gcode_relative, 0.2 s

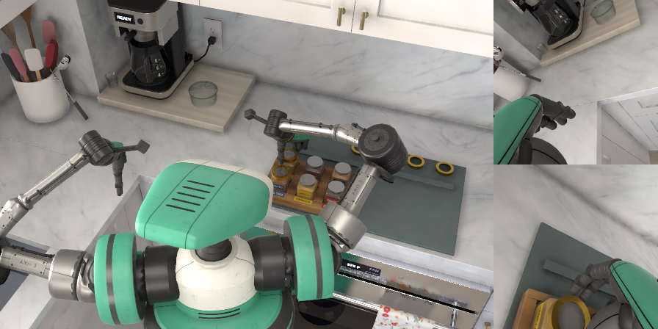R 550 -250 92, -1 1 -100, 73 -68 -1, 60, tips 16 9 125, 24 84 125, 6 84 125, -10 41 60, -22 40 54. L 392 228 221, 0 0 -100, -100 0 0, 96, tips 15 12 123, 21 -106 124, 4 -106 125, -13 -107 122, -28 -104 102. Base. Camera -659 -8 1258, 71 -7 -70, -11 -99 -2

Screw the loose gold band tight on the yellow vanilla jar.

T1 G91 G1 X-0.1 Y1.0 Z0.3 A0.2 B-0.1 C20.5 S60.7
T1 M100 (ring) 0.1 -2.4 2.3
